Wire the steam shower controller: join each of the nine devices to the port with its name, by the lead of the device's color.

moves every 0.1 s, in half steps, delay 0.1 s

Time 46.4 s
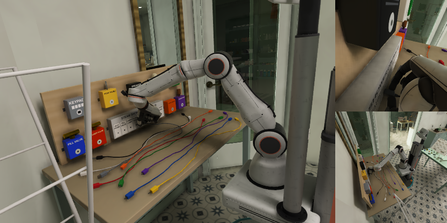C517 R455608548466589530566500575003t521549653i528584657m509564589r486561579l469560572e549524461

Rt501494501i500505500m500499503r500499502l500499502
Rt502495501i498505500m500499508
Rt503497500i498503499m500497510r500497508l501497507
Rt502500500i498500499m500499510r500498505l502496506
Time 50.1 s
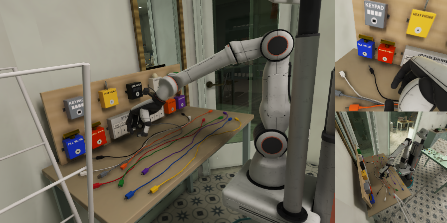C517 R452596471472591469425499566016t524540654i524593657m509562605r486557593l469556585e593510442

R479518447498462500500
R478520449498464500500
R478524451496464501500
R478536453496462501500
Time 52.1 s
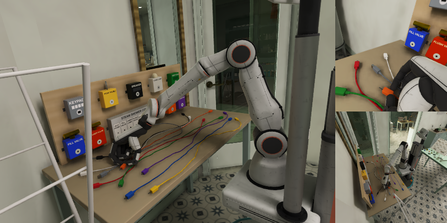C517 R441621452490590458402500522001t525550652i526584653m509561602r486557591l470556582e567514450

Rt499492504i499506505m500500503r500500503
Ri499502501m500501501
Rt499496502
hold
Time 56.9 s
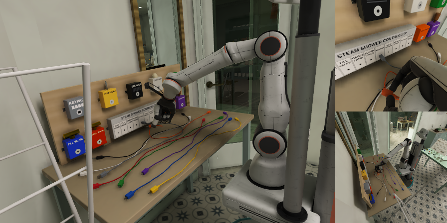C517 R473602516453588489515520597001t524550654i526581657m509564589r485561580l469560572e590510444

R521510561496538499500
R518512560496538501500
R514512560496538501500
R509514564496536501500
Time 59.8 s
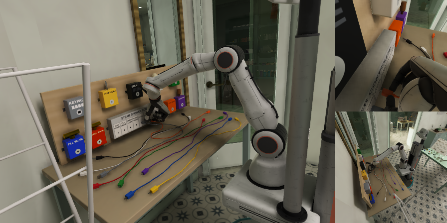C517 R464608554452587513565526571002t523550654i526581657m509564589r486562579l469560572e560519464

Rt502508497i501491495
Rt502511496i502488494
R495498505t503517492i503483490r500499501l501499501
R487498509t504520491i504481489
R484496511
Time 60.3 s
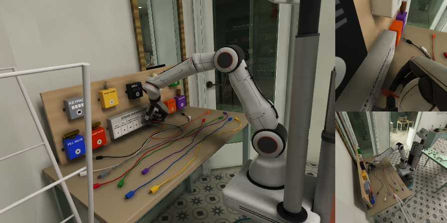C517 R464609555451586513565526571001t523550654i526581657m509564589r486561580l469559572e559520465

R484496511i504480488r500501499
R487496509
hold
hold
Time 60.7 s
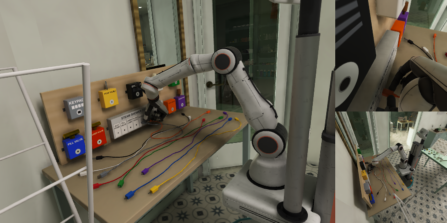C517 R462609555452587513566526571001t523551654i528581657m509564589r486561580l469559573e558520465

R495496503t503515494i501485492
R498498500t501505498i500494497
R500498500t500499500i500501500
Rt500498500
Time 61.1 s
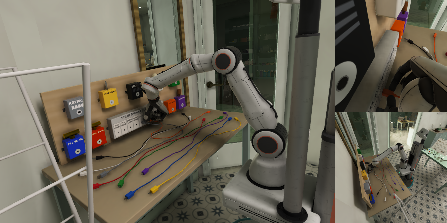C517 R462609555451586513565526571001t523550654i528582657m509564589r486561580l469559573e558520465

Rt500498500i500501500
R500498500500500500500t500498500i500502500
Rt500495501i499506500m500499503r500499502l500499502
Rt501494501i498506499m500499508r500500505l501498505
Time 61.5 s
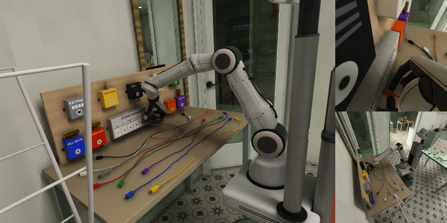C517 R462608556451586513565526571005t523548654i528585657m509564589r486561580l469559573e558520465

Rt502494501i498503499m500498510r500497508l500499504
Rt502495501i498501500m500499510r500499504l501498508
R504496497t502494501i499502500m499500507r500496506
R512482489t501492501i499504500m499500505r500497505l501499505
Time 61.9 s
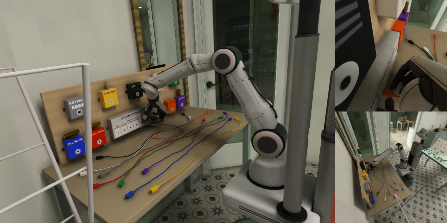C517 R462608556451586513565526571013t525541655i525590657m509561602r486559587l469556581e558520465

R527466480t500494500r500498504
R549452472502504500500t499501500m500500501r500501502l500500501
R569448466502510498500t499504500r500501502
R585450468503522495500t499504500
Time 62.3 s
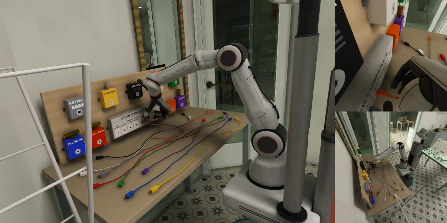C517 R470601551452586515567525570019t525537655i525593656m509561605r486556592l469556584e568515458

R595460477504532491500l501500501
R602472488504536489500
R602480498504536491500
R604488510502538489500
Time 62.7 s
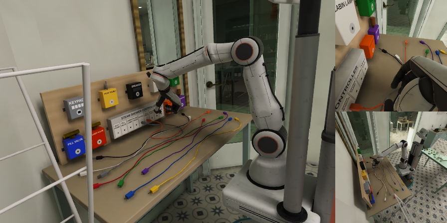C517 R491593547460588528582520554017t524539655i525593656m509561605r486557594l470556585e577512452

R604494518502538487500
R603502526502538487500
R602508530502540489500
R597516537502540487500
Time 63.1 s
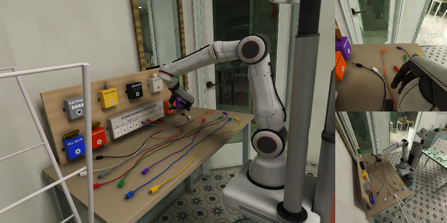C517 R513592551475589538594514530017t524539655i525593656m509561605r486557594l470556585e580511452

R597522544502540487500
R589532547502538487500
R585542548502538487500
R568560545500534488500
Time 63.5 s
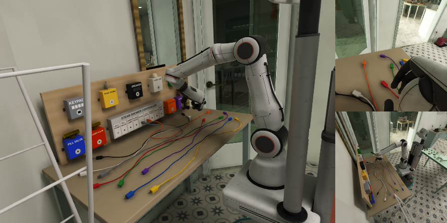C517 R534598560493590543600506503017t524539655i525593656m509561605r486557594l470556585e576513460

R553572540498530490500
R532570528501520494500
R515556513
R502528502502502500500
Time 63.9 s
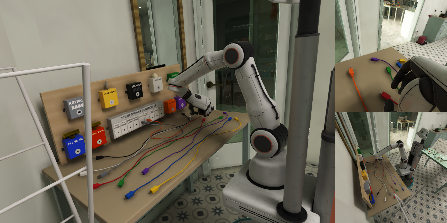C517 R544612568506590542599501484017t524539655i525593656m509561605r486557594l470556585e569518469

R502508498
R502498498500500500500
hold
R502500500t500502500i500497500
R506506499t500504500i500496500
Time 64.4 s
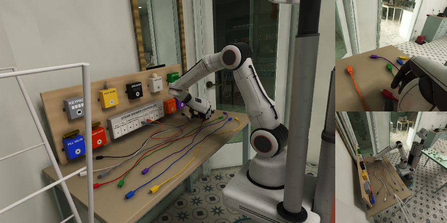C517 R544615568506590543599501484017t524539655i525593656m509561605r486557594l470556585e569518470

R512516500t500504500i500496500
R512522500t500501499i500498499l500500499
R510522498498502500500t501506497i501494497m500500497r500501497l500500497
R505520497t500498500i500499500m500501501r499500500l500499500
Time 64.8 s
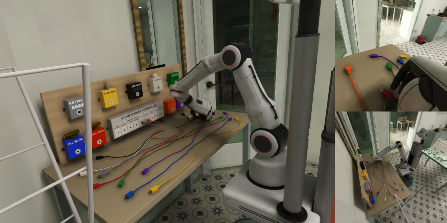C517 R546619568506590542599501484011t524543654i525589656m509561605r486557594l470556584e569518471

R504518499500500500500t500502499i500496499m500501500r500500499l500500499
Rt500499501i500502501m500500502r500500502l500500502
Rt500500501m500500501
hold
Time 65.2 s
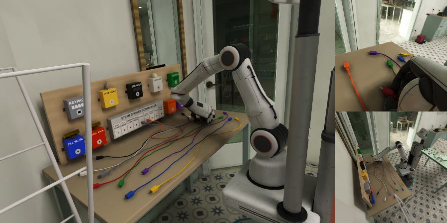C517 R547622568507590542599500483008t525545654i525588656m509562605r486557593l470555584e568519472

hold
Rt500502501i500498501
Rt500504501i500496501
Rt500504500i500495500
Rt499504500i500495500
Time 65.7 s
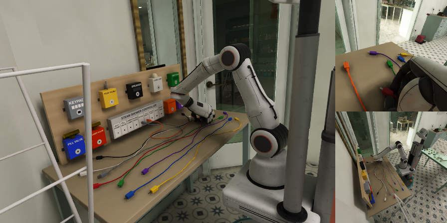C517 R547621568507590542599501483004t525548655i525585657m509562605r486557594l469555585e568519472

Ri500495500
Rt500500499i500498499l501500499
R502502498t500504497i501494496m500500497r500500497l501501497
Rt501510495i502490494m500500495r500500496l501501496
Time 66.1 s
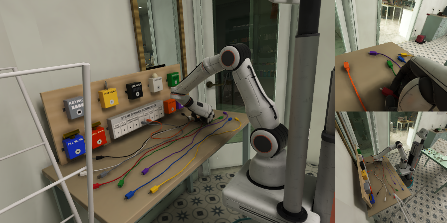C517 R547622568507590542599501483002t525549654i526583656m509562604r486557593l470556584e568519472

Rt501508497i502493496r500500496l501501496
Rt501504499i501496499m500500495r500500496l501501496
Rm500500496r500500496l501501497
Rm500500496r500501496l500501497
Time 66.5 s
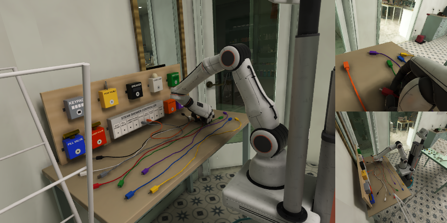C517 R547622568507590542599501483001t525550653i526582656m509562597r486557587l470557578e568519472

Rm500500496r500501496l500500497
Rm500500496r500501496l500501497
R502498502m500500496r499501496l500501497
R508486511m500501496r499501497l500501497
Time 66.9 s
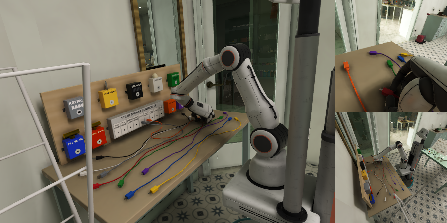C517 R547622568507590542599500483001t525550654i526582656m509562592r486558582l470558575e568519472

R515472524t500505499i500494498r499501497l500501498
R523458542m500502498r500502498
R525452552
R504442538500496498500
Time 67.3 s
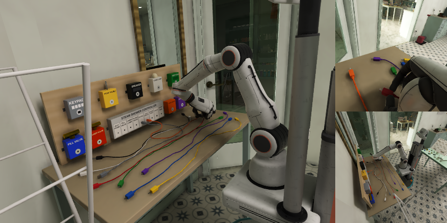C517 R551614576506591542599501483002t524550654i526582657m509564589r486560580l469559573e570519473

R474434513502492498500t501506498r499501499
R444446477501484496500t501507497i501493496
R427466450501474494500t502508497i502492496
R418478435500468492500t502509496i502490495
